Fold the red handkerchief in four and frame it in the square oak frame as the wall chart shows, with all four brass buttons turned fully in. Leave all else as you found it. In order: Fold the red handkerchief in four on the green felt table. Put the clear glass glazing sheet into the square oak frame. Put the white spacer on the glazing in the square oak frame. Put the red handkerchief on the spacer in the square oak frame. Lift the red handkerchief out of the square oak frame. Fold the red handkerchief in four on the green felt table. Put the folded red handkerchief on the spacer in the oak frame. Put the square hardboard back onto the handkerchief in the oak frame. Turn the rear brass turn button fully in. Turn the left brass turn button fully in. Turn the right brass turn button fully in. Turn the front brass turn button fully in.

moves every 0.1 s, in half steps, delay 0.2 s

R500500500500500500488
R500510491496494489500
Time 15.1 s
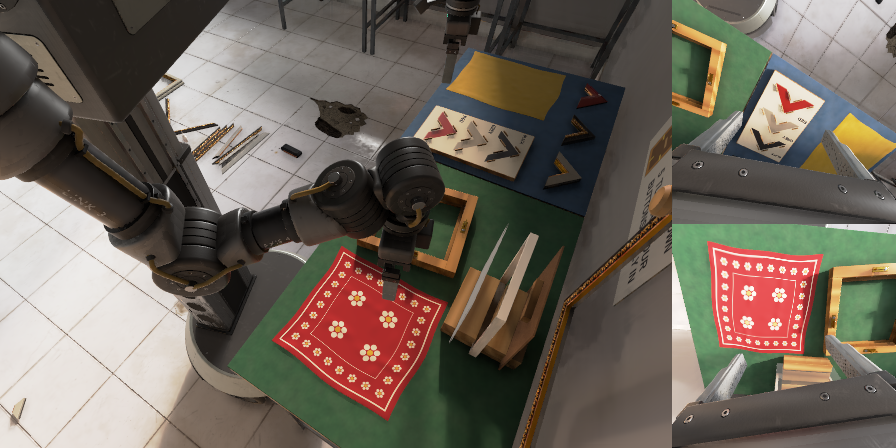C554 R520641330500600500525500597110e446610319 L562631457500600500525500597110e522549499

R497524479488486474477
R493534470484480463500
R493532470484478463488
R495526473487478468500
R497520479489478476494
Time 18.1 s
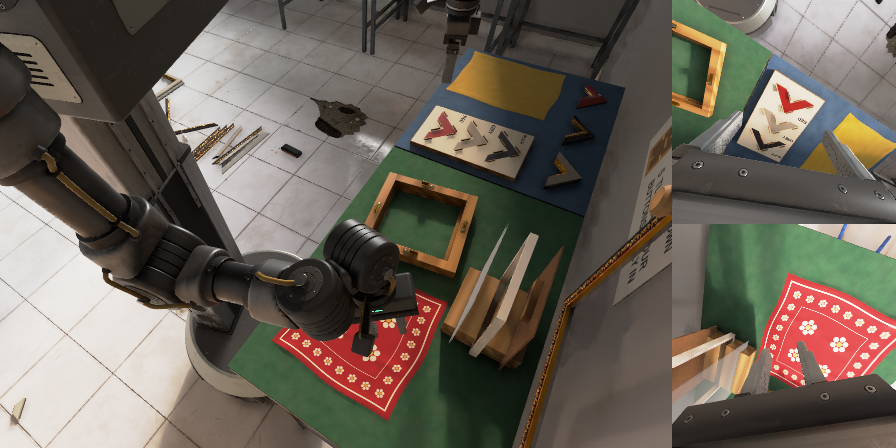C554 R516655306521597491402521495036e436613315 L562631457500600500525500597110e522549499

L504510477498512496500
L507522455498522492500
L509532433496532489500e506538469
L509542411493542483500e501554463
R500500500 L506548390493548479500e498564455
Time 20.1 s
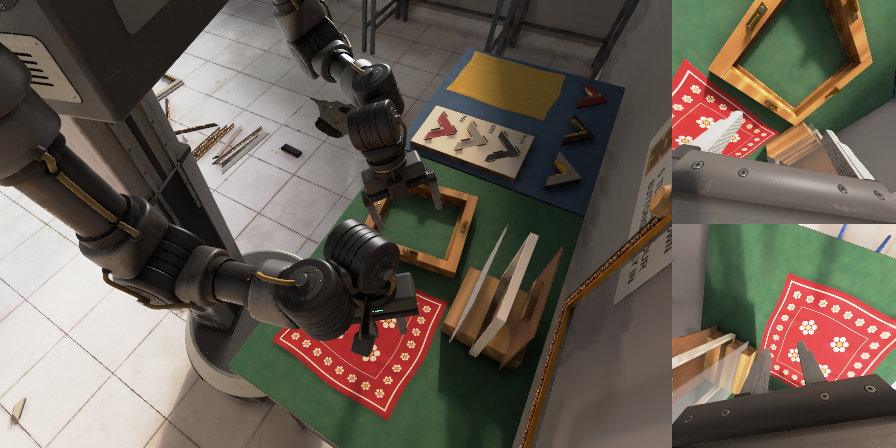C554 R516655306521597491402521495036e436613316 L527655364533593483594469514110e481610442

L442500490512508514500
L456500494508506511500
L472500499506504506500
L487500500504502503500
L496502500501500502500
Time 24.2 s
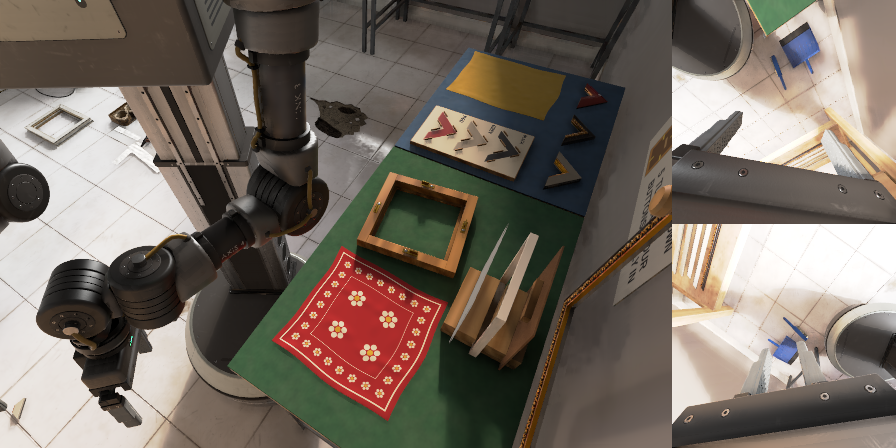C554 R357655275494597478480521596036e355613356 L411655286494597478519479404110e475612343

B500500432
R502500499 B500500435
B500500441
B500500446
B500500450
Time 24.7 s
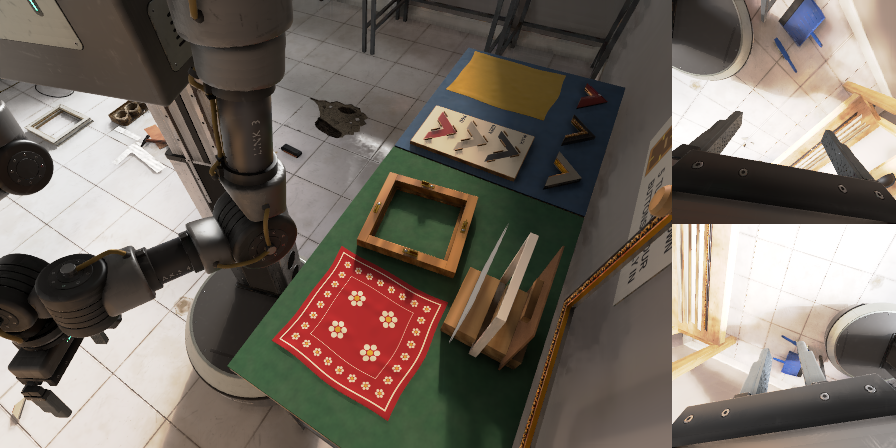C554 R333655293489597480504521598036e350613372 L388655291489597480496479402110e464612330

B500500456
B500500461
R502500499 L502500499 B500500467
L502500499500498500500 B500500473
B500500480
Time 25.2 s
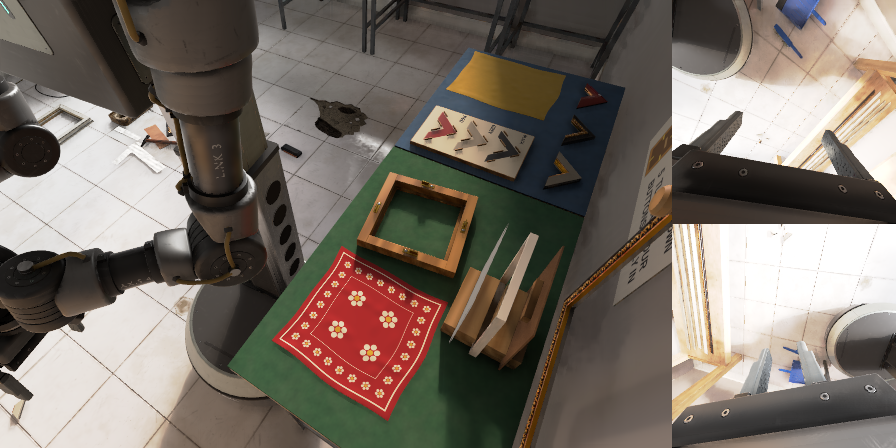C554 R320655307486597482519521596036e349613383 L374655297486597482481479404110e455612324

B500500486
R502500499 L502500499 B500500492
B497500497
B488500500
B474500501
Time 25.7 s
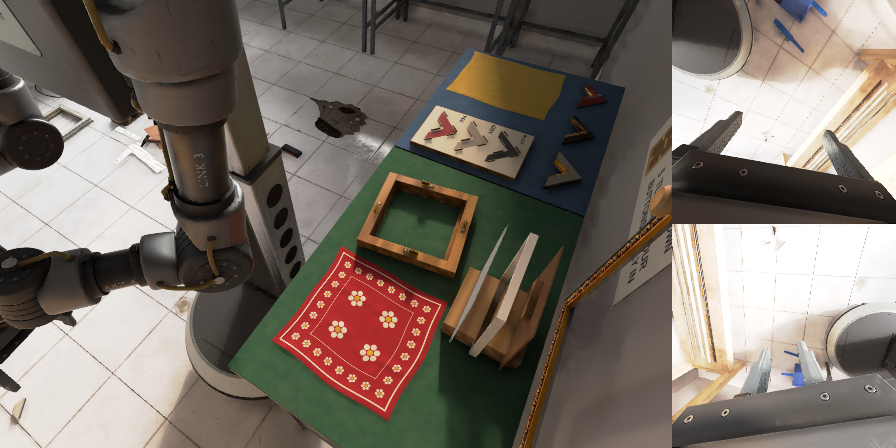C554 R317655312485597482523521595036e349613387 L371655299485597482477479405110e453612322

B459500501
B448500501
R504494507 B440500501
B437500501
B438500501
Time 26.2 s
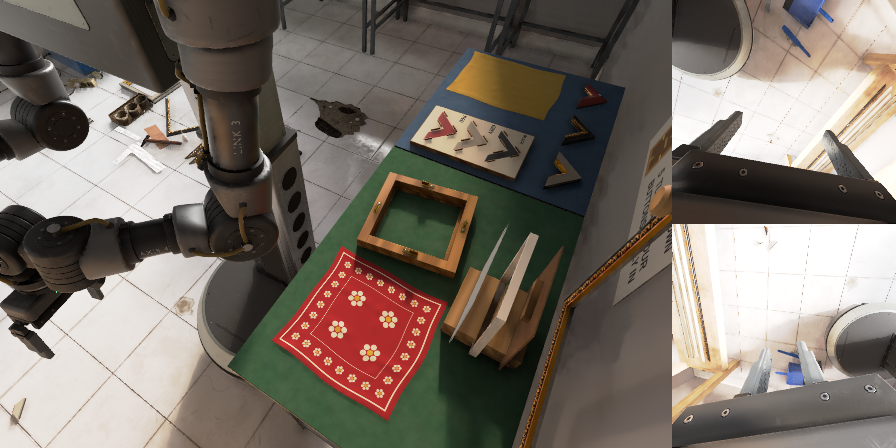C554 R328655330485597482523521595036e360613405 L382655317485597482477479405110e464612341

B444500501
B452500501
B464500500
B480500500
B493500501
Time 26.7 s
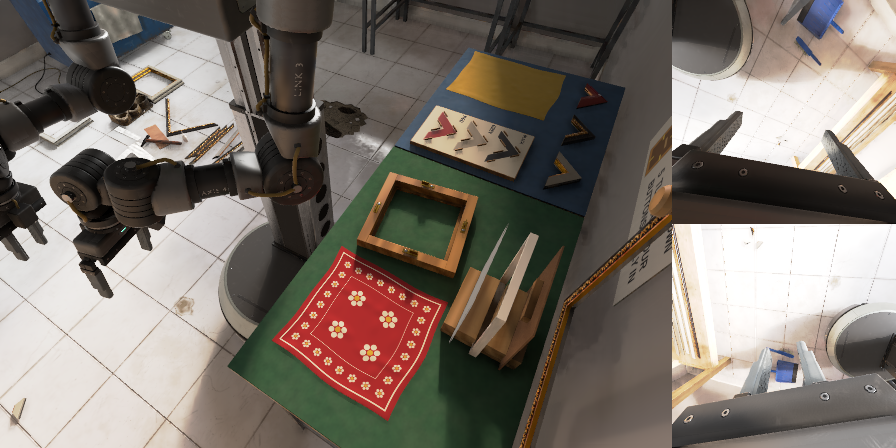C554 R343654354485597482523521595036e374613428 L396655341485597482478479405110e478612364

L496504493 B499500507
B501500515
B500500525
L505498504 B500500533
R505498502 B500500541
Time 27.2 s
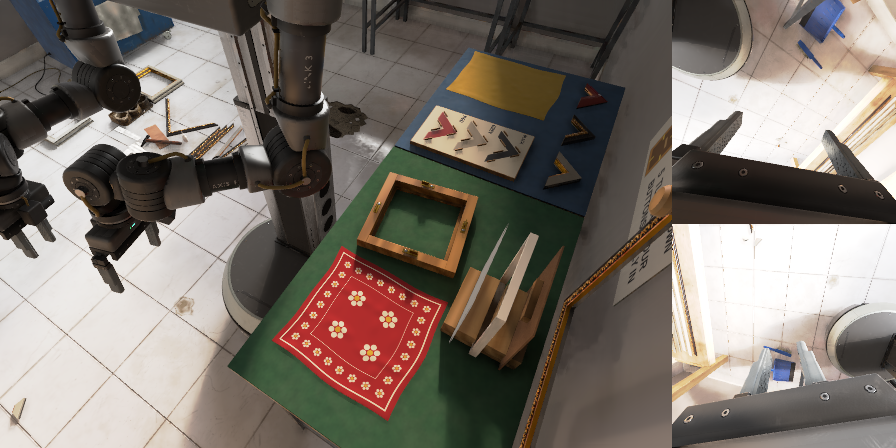C554 R346655350486597482519521596036e374613427 L400655340486597482481479404110e481612367

B500500549
R500502496 B500500557
L501500497 B500500563
B501500569
B500500573
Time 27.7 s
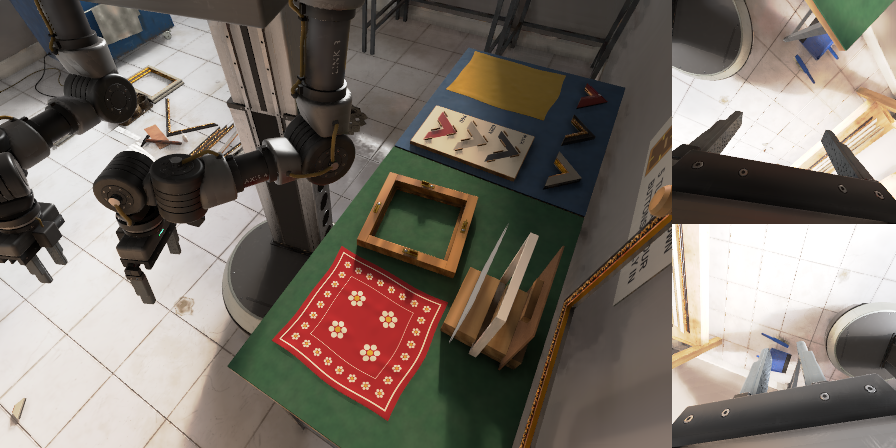C554 R362655334489597479501521598036e375613414 L417655333489597480499479402110e491613375

B500500578
R502500499500498500500 B500500581
B500500585
B500500587
B500500586
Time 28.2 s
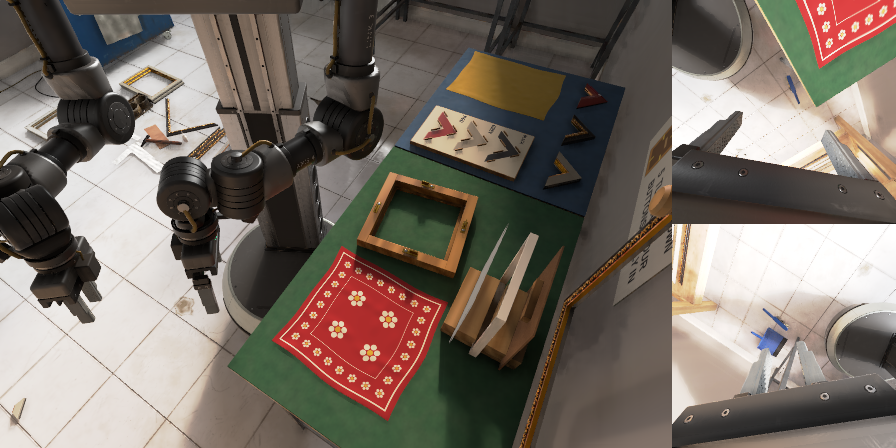C554 R391655314496597477473521594036e382613395 L444655329495597477526479406110e504613390

L501500502 B500500587
B500500585
B500500583
B500500582
B500500577
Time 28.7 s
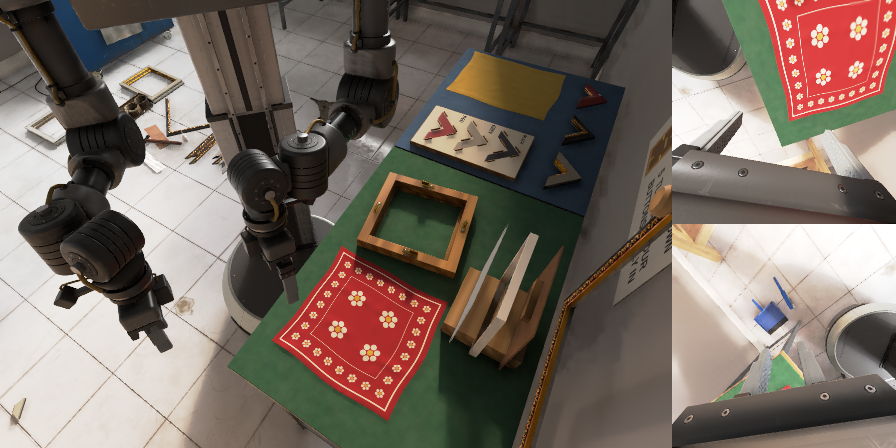C554 R424655304502597477448521583036e392613380 L471655333502597477551479417110e511613406

B500500572
B500500568
R497500499 B500500562
B500500554
B500500547
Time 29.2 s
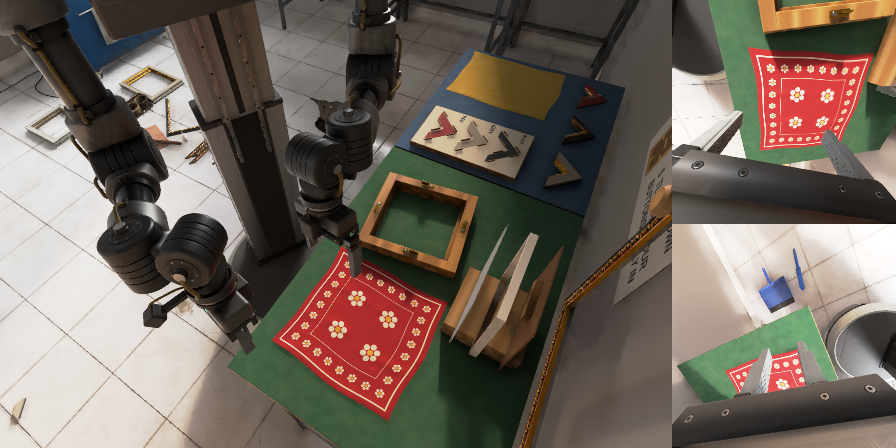C554 R460655303509597478427521565036e409613366 L496655344508597478573479435110e514613428

B500500538
L499500498 B500500531
R498500501500502500500 B500500522
R497500499 L497498499 B500500514
L497498499
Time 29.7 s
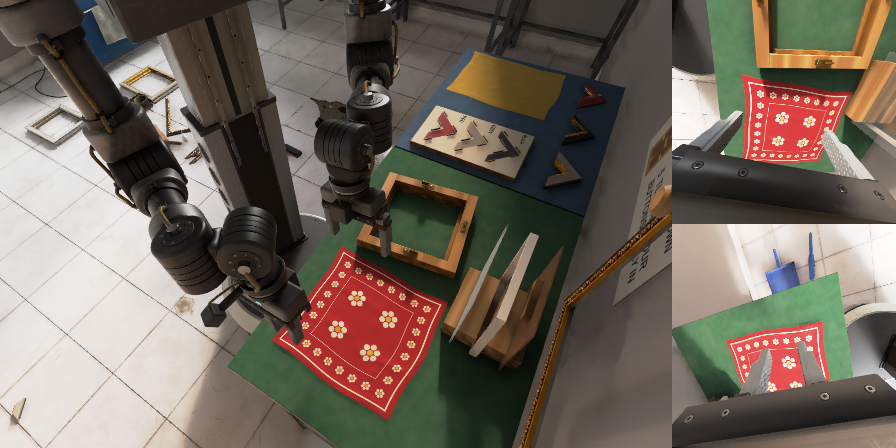C554 R476655306511597480419521555036e417613362 L507655352511597480581479445110e514613437

R497498499
hold
hold
hold
R511522492506500503500 L513522495506500503483
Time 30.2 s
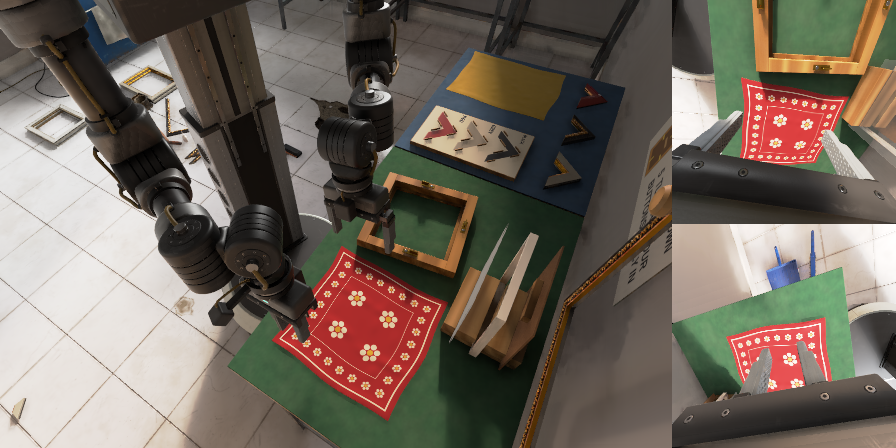C554 R476655307511597480419521555036e418613362 L507655352511597480581479446110e513612437

R522544481510500506500 L526544488510500506466
R528556476513498507500 L533556485513500507500
R528556476513498507500 L533556485513500507460
R529554478514500508500 L531554485514500508470
R527552478514500508500 L532552487513498507467
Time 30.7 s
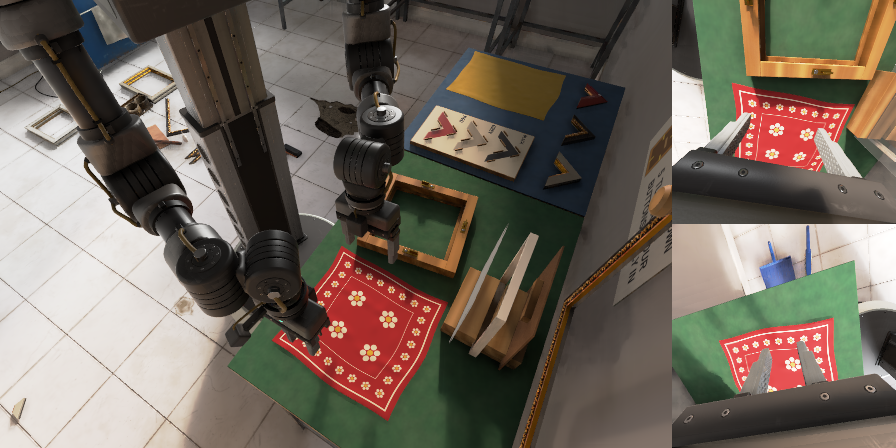C554 R481665302507599488418512555036e419610349 L513665349507599488582488444074e513611432

R525550479513500507500 L533550489513498507500
R525550479512500505500 L530550488511500508490
R519546485509500504500 L524546489507500505500
R512540489506500503500 L517540493505500502500
R505536497 L508536498503500501500
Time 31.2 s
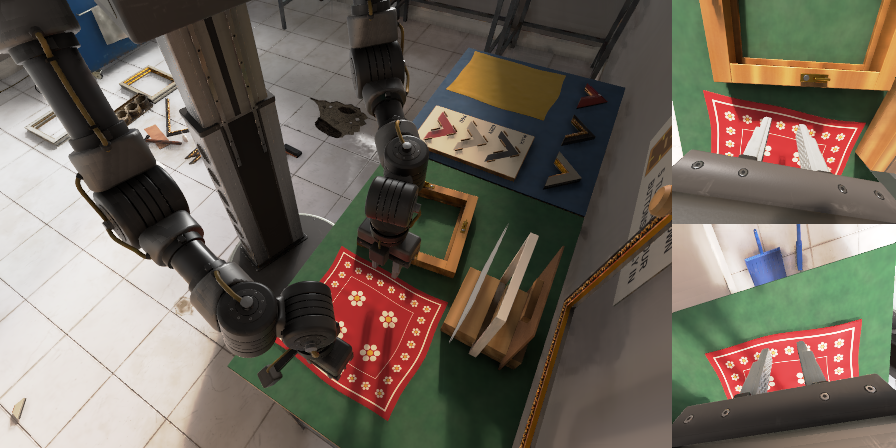C554 R487677298501600498417502556036e426605336 L520677347501600498583498444036e516609423

R502530499500500500491 L500530500501500502491
R501518502 L500518500
R501506502499500498482 L499506498500500500491
L500504500
R499502498502500499491 L499504503500500500491
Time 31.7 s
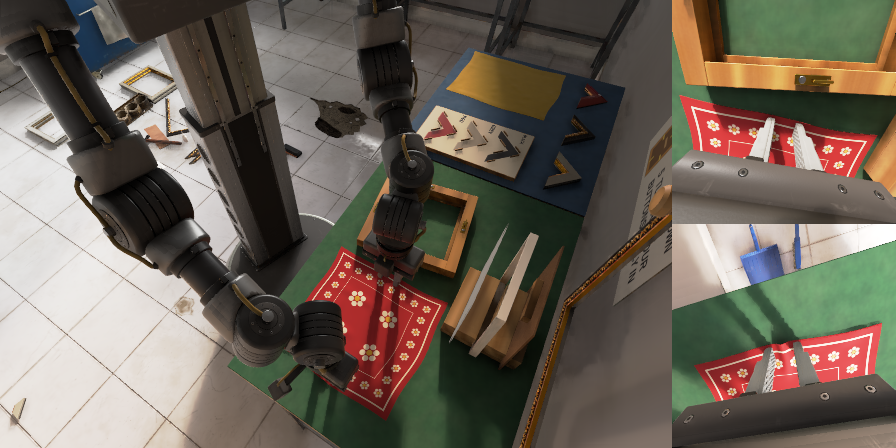C554 R489684297500600500417500556018e430601331 L521684346500600500583500444018e519606418

hold
R500502500500500500495 L498504501500500500495
L499504503
hold
R499502498
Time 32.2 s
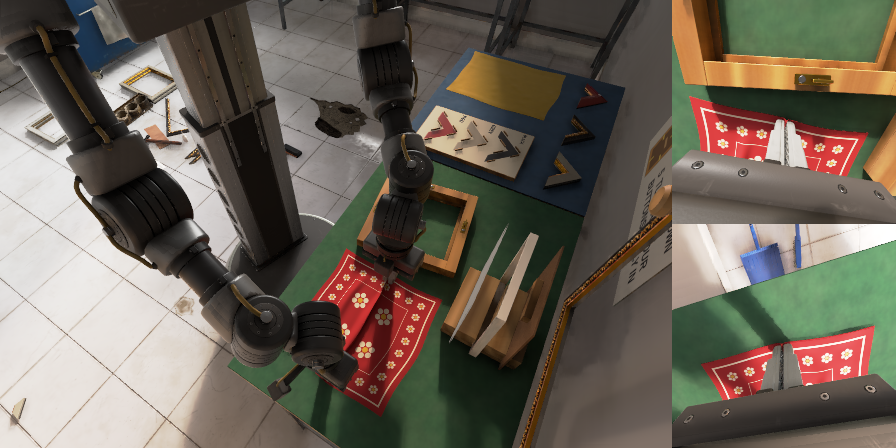C554 R489684297500600500417500556002e429601331 L521684346500600500583500444002e519606418

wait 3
R500478500497500495500 L499478503497500495500
R500452500493500488500 L499454503494500489500
R498436501490500485500 L501436502490500485500
R496432502490500485500 L498434501490500485500
R499434503491500487500 L498434501490500485500
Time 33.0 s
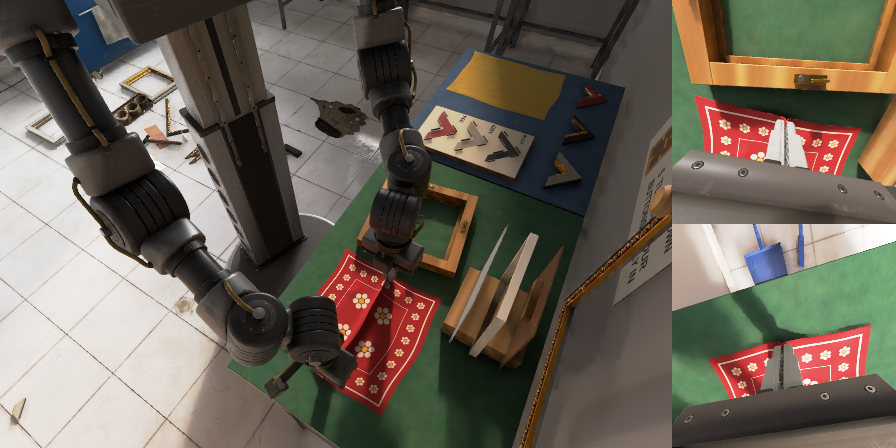C554 R489680296504600498417504556002e426603333 L522680346503600498583496444002e519608421

R502432499491500487500 L502432499491500484500
R504432498490500485500 L502432499491500484500
R502430499490500485500 L500432500490500485500
R498428501490500485500 L498430501490500485500
R496432502491500487500 L497434504491500487500
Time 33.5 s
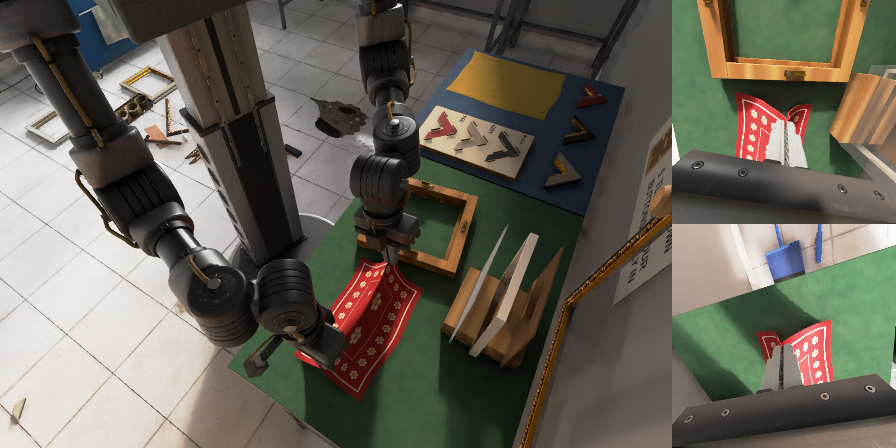C554 R489661297518598488419521555002e422609345 L522661346518598488581478445002e522610429

R482468512493500492500 L484468513495500491500
R466506521 L467506523
R454532528e436518528 L458532527
R454538528e419514514 L456540528
R456546528e401510495 L456548528500500500500
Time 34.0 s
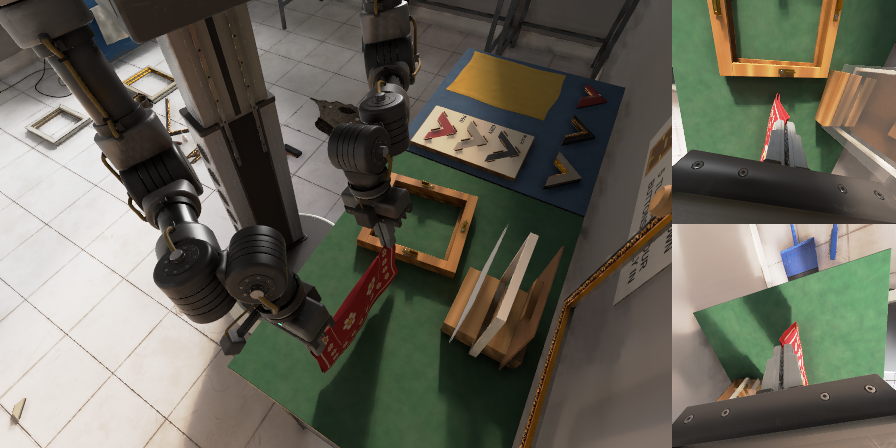C554 R484653300525595483421530553002e421612356 L517653349525595483579469447002e524610432

R459554529e393504483 L459554529
R461556528 L462556527
R462554527 L462554526
R462554526 L462552527
R460552526499500498500 L460552526
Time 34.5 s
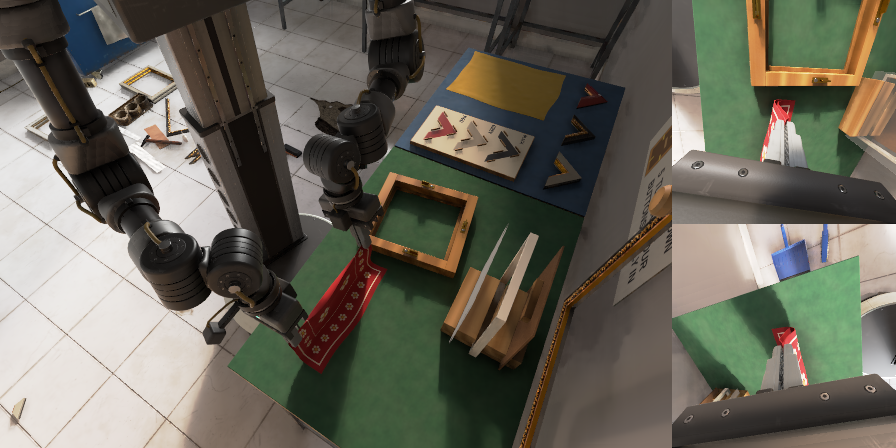C554 R474666307525595483421530553002e397612354 L507666356526595483579469447002e528609433

R463548525 L463548525
R467544523 L467544523
R468544520 L469542522
R469538519 L472538520
R480524513 L482524512
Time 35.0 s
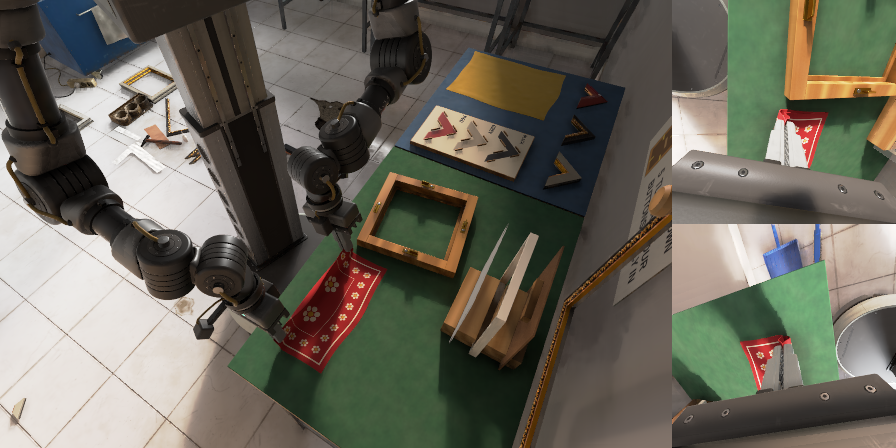C554 R464678313525595483421531553002e382609352 L497678362526595483579469447002e529608431

hold
hold
hold
hold
hold
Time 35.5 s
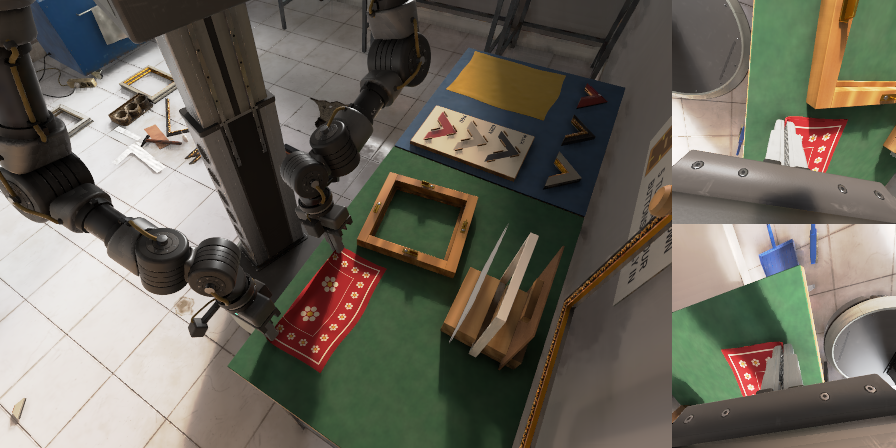C554 R461683315526595483421531553002e380609353 L494683364525595483579469447002e528609430

hold
R503500501
hold
hold
hold
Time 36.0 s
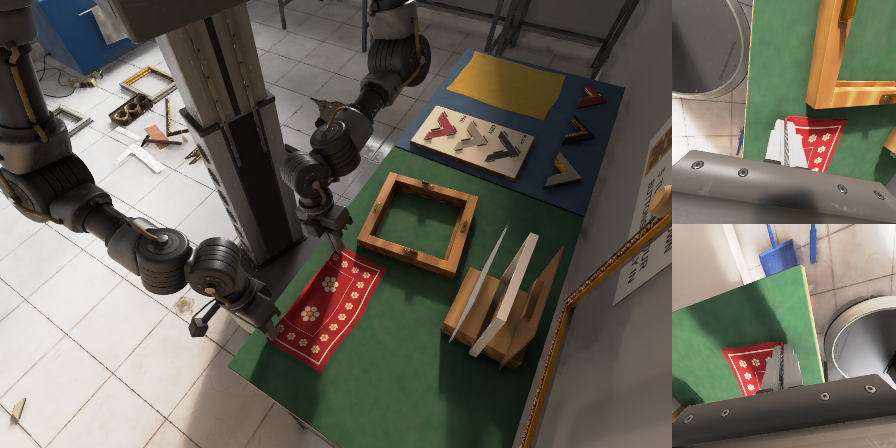C554 R461683315526595483421531553002e380609353 L494683364525595483579469447002e528609430

R500498500500500500510 L500498500500500500510
R500496500500500500514 L500498500500500500514
R500496500 L500498500
R500494500 L501492502
R500478500 L501470502
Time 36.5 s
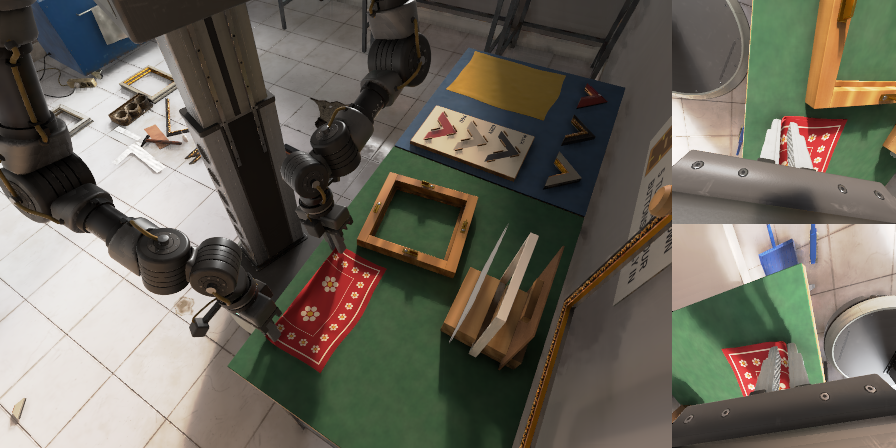C554 R461682315525595483421531553016e380609353 L494682364525595483579469447016e528609430

R500460500500502500500 L505448504
R503460501502508499500 L521442514500498500500
R504472498504514500505 L540448528500494500500
R507480496507524501500 L561456542501492502500
R509482495507536501509e539516538 L575460550502492504500
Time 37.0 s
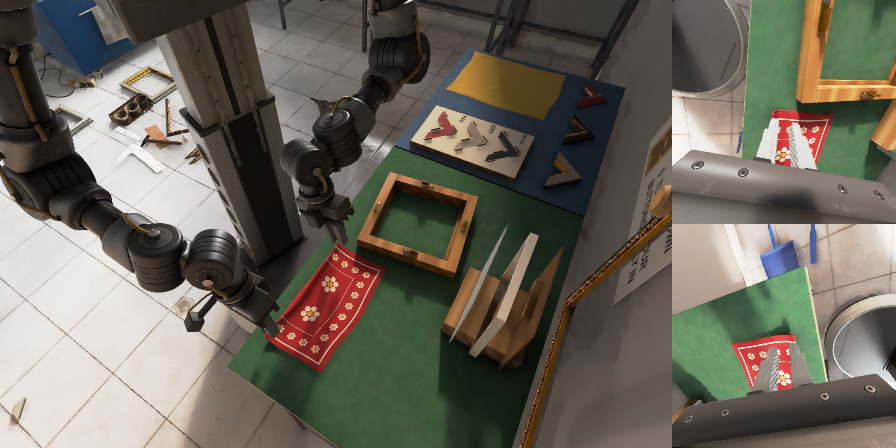C554 R461675315525595483423531556016e381610356 L497672366525595483579470447016e530610438

R512482493511548499500e547516545 L585462556502492504500
R514484492513556500504e554514541 L586460558501492502500
R516488491513560500500e554510532 L586460558503490501500
R514492492513562500504e547508524 L585460556503490501500
R512492493513558500500 L584460554501490502500
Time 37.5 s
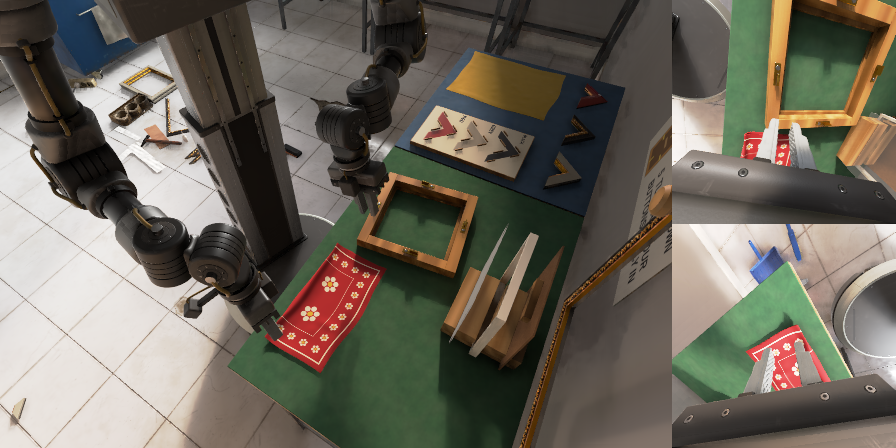C554 R464671314519597483450524583029e393613365 L516662379524596486584472452016e530611461

R512492493512554500503 L584460554501492502500
R512494493512550500500 L584460554503492501500
R512494493511550499504 L580462554503492501500
R515492494511550499500 L554476537
R513492495512550500504
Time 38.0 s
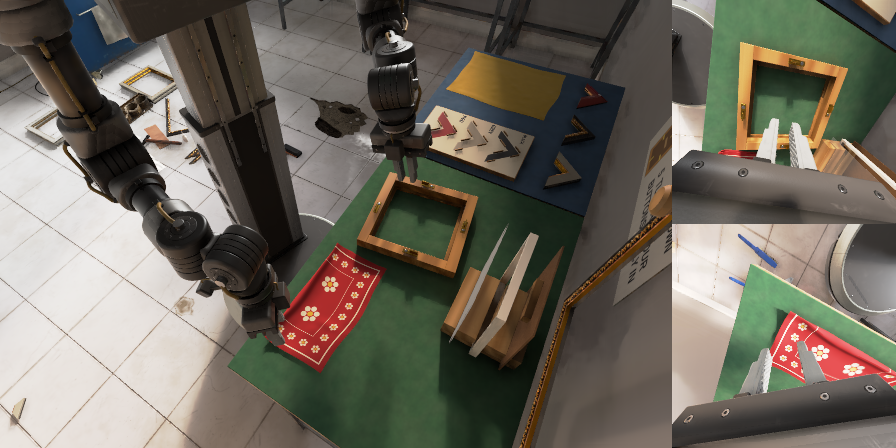C554 R468669312512598487496514599040e403614368 L537652393522597489588475458016e516611476

R513494495512550500500 L504500503502498499500
R512494493511552499504 L503500501
R512494493511550499500
R513492495511548499500
R508494498509532500500 L497500499
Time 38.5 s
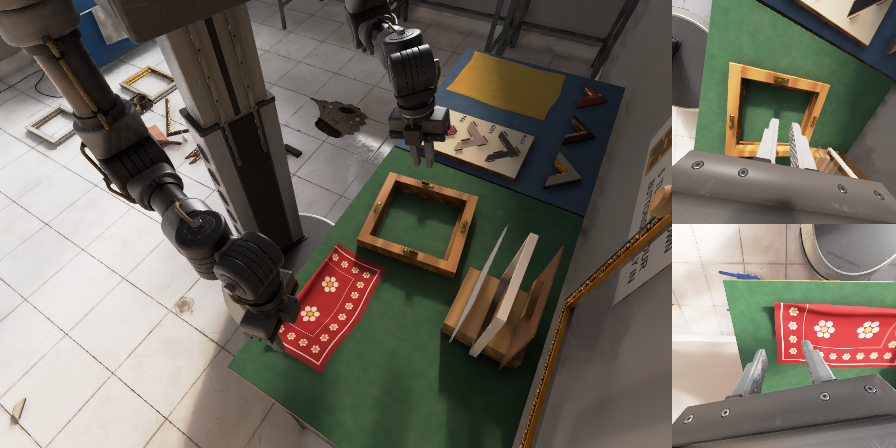C554 R471668310508599492540504592048e411614367 L542650396522597490588476460016e514611476

hold
hold
hold
R504536495506500503500
R507568492513500507500
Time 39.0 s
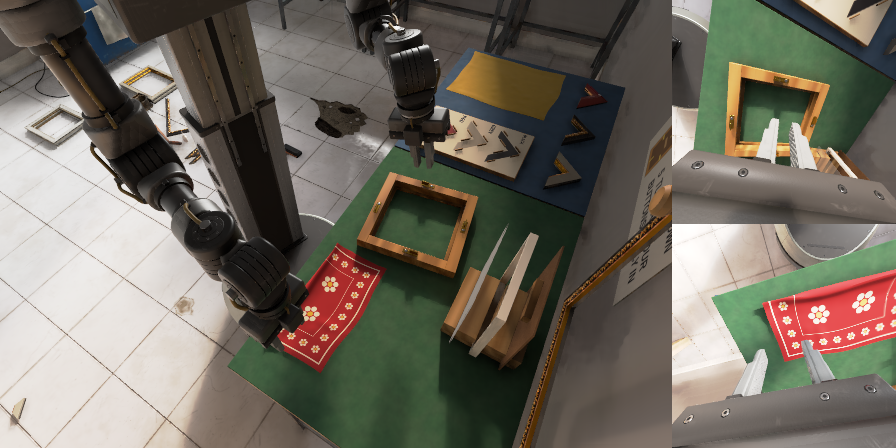C554 R472667310507600496556499583048e413614367 L542650396522597490588476460016e515611476

R507574492513500507500
R505558493509500504500
R502544499
R501532502500500500490
R500518504500500500500
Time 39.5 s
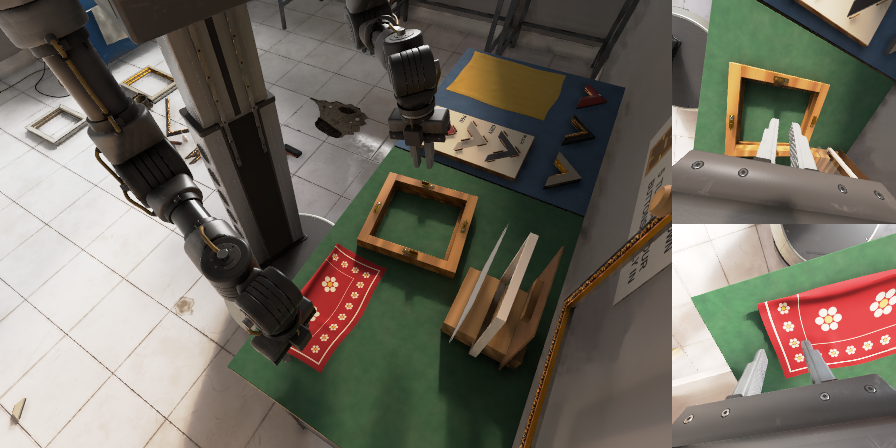C554 R474681308503600504557495582048e419612361 L542650396522597490588476460016e515611476

R506506506502500499480
R507502510504500498500
R508500511504498498490
R509500513504498495500 L501500502
R507500512504500495491
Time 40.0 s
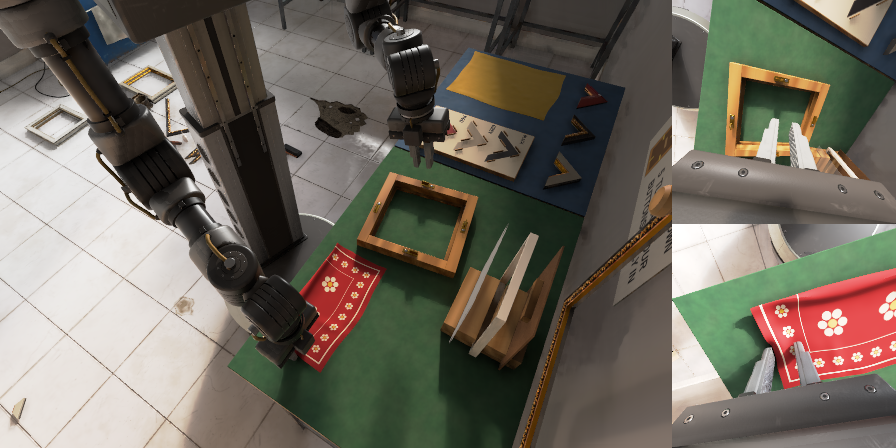C554 R474684310503600505557494582022e420612361 L542650396522597490588476460016e515611476

R506500511507500496500
R505502509509500495495
R507502508
R507502510 L501500497
R505502509502500499500
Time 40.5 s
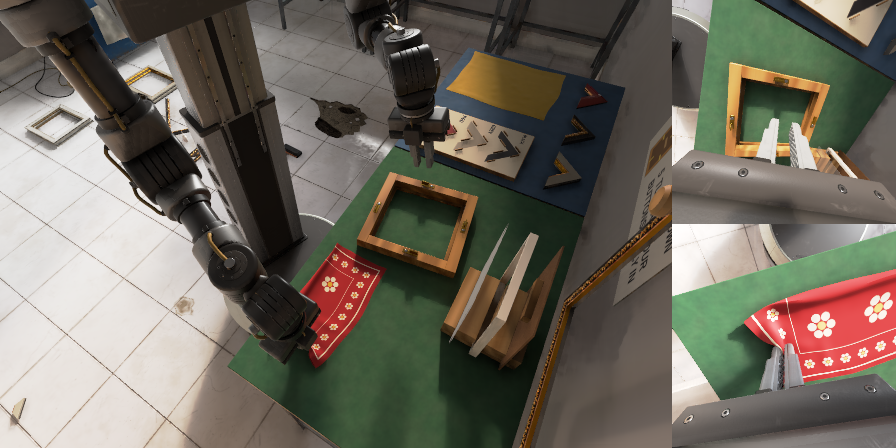C554 R476684312507599511556487582004e423612364 L542650397522597490588476460016e515611476

L500500500
R501502502500500500490
R503502501500500500500
hold
R503496501497500499500
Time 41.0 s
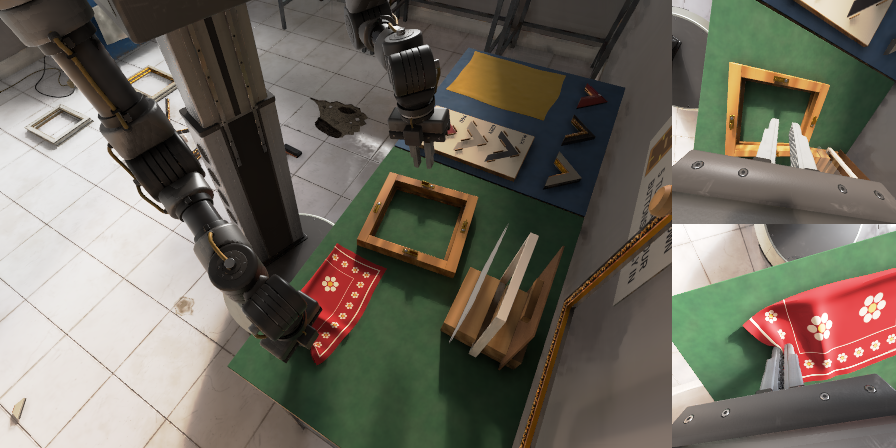C554 R477684313507599511556487582004e423612364 L542650396522597490588476460016e515611476

R506472506487500498500
R509446513478500498500
R512432523474502498500
R518430529475502496500
R525432537478502494500
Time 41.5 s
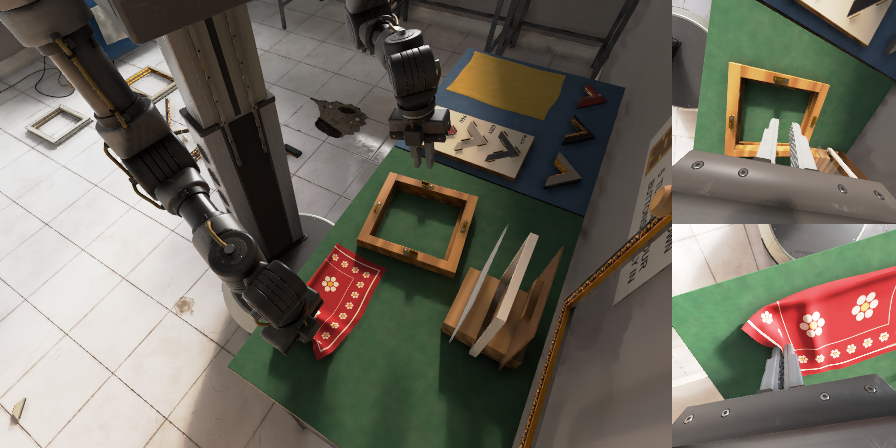C554 R479677315509600501556494583004e416613367 L542650396522597490588476460016e515611476

R533434544481502494500
R538446552484502495500
R540458556485502497500
R543476563487502500500
R543496563490502503500
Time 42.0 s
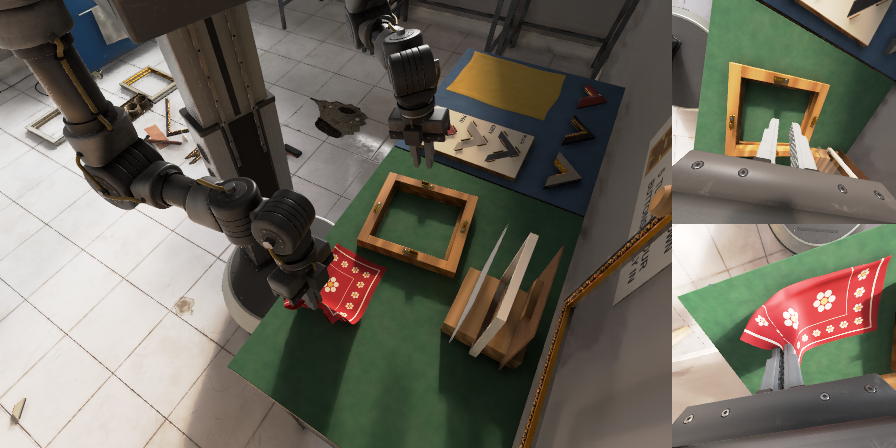C554 R486661326513598483558507581004e405613357 L542650396522597490588476460016e515611476

R541514559492502507500
R539526554495502507500
R536538549496502509500
R531546545496502509500
R526554540496500509500
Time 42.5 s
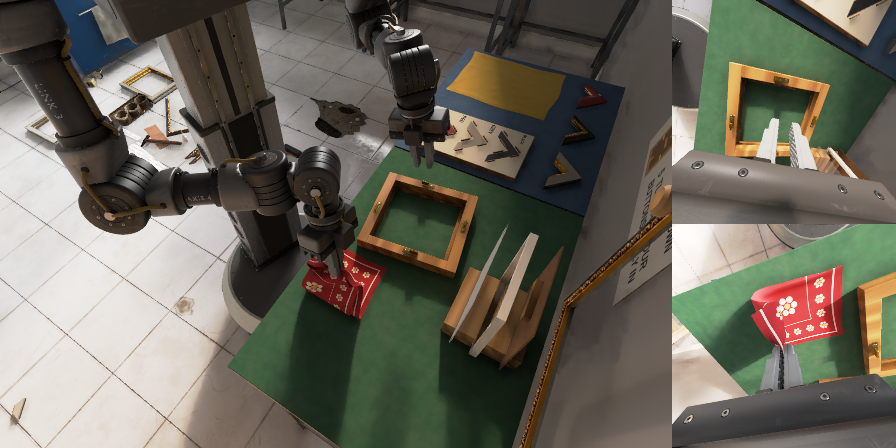C554 R496663341508596475559516579004e416610348 L542650396522597490588476460016e515611476

R525556534499500510500
R523558533501502511500
R521552530500502509500
R512532518
hold
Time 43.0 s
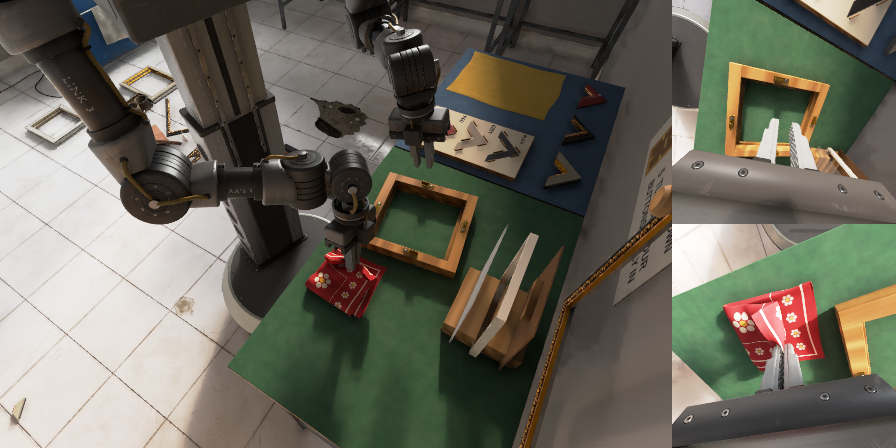C554 R503677351499596473558523578004e429609354 L542650396522597490588476460016e515611476

hold
hold
R497500499
hold
R500500500500500500510
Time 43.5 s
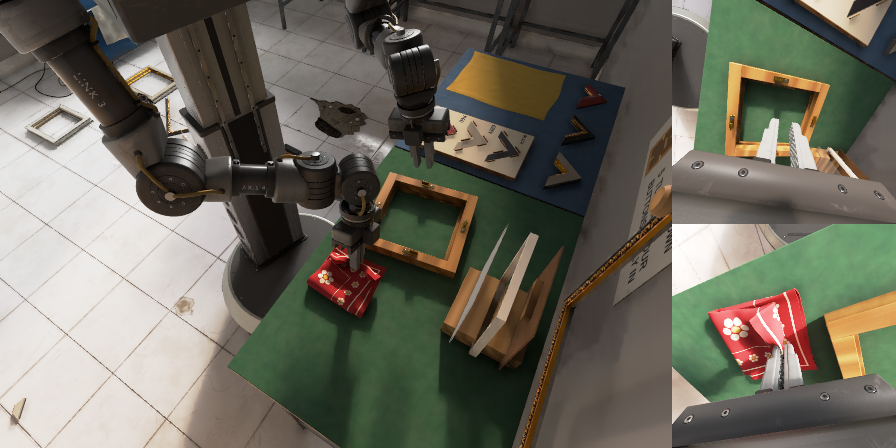C554 R504680352498596473558524578004e430609355 L542650396522597490588476460016e515611476

R500500500500500500506
hold
hold
hold
hold
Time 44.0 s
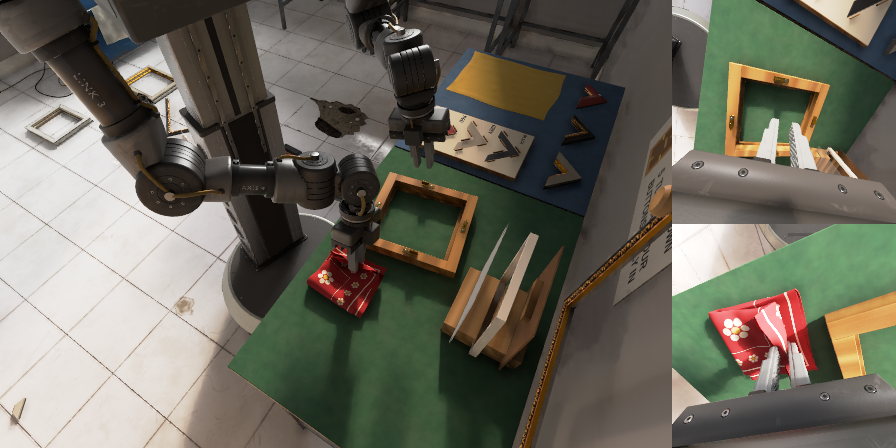C554 R504680352498596473558524578009e430609355 L542650396522597490588476460016e515611476

R500500500500500500505
hold
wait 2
R501500502
R511498517511500494500
R524494535522500486500
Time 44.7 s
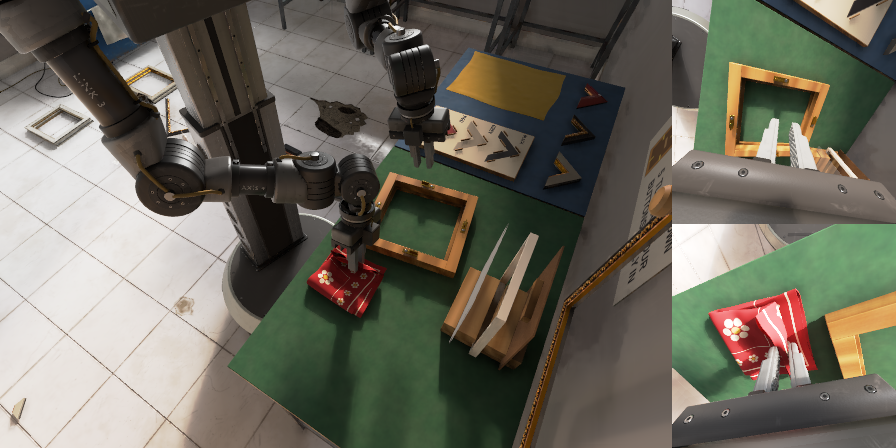C554 R504680352498596473558524578014e430609355 L542650396522597490588476460016e515611476

R526480538523500483500
R518462529517500486504
R504444507509504488500
R489432483503512489508
R474430460500524487500
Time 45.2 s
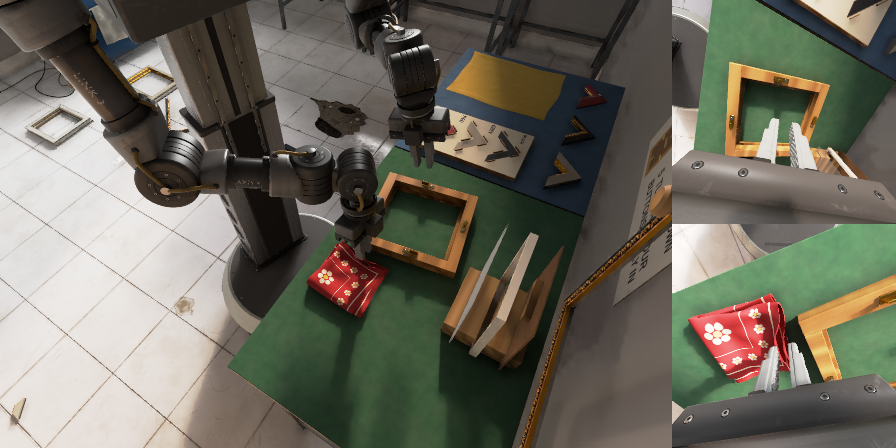C554 R508675359508599487559506580014e426611362 L542650397522597490588476460016e515611476

R464432447498530483504
R459436441496534480500
R459436441496534480500
R470456457499524485500
R486480478499512494500
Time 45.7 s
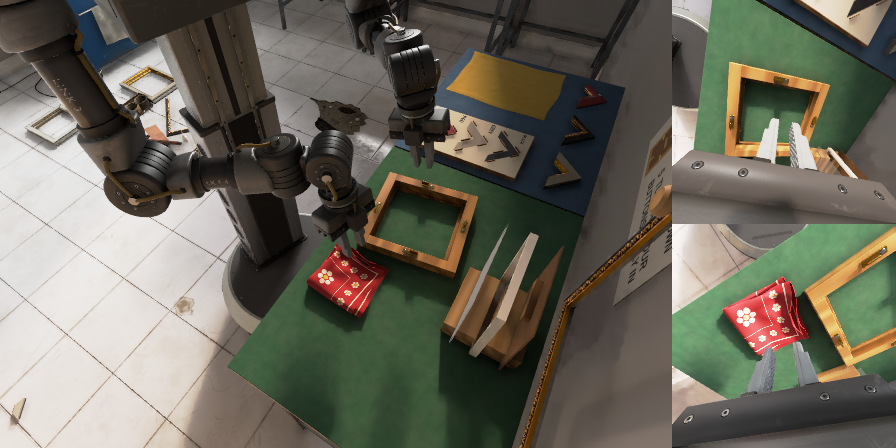C554 R501657348519597483576496565026e412612354 L542650396522597490588476460016e515611476

hold
hold
hold
B500500502
B498500510
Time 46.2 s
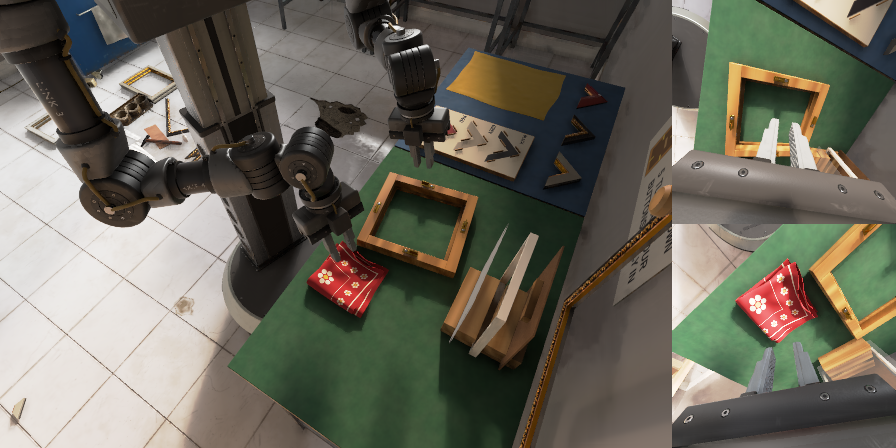C554 R498653344522596481581493559026e409612352 L542650396522597490589476460016e515611476

B495500523
R502500504 B491500537
B489500549
L500498504 B487499561
B485499569
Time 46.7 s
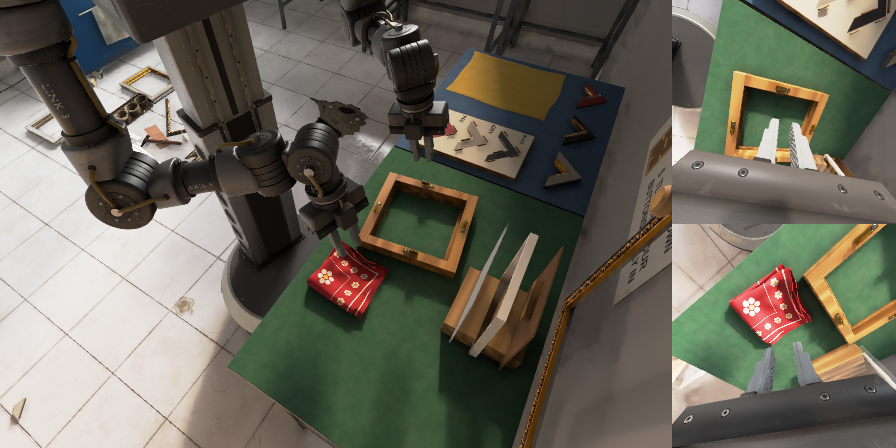C554 R503653350523596483576493564026e415612351 L542650405523597492591476467016e508611485

B483499574
B482499577
L498500501 B482499579
B482499578
B483499575
